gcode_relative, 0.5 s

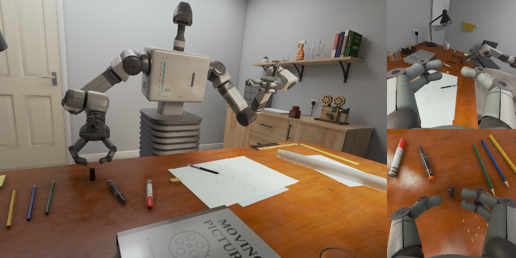R 525 -457 796, 66 -10 -74, -15 -99 0, 32, tips 0 -25 129, 12 24 131, -12 24 131. L 597 103 1073, 21 -97 -14, -96 -23 17, 32, tips 0 25 129, 12 -23 130, -12 -23 130. Camera 1185 -468 1062, -86 46 -22, 46 88 7

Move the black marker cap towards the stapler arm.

T1 G91 G1 X18.4 Y-3.1 Z-25.4 A0.2 B0.6 C0.0 S21.6
T1 M100 (thumb) 0.0 5.0 0.0
T1 M100 (index) 0.0 -4.5 -0.1
T1 M100 (middle) 0.0 -4.5 -0.1
T2 G91 G1 X-0.4 Y-0.4 Z-0.1
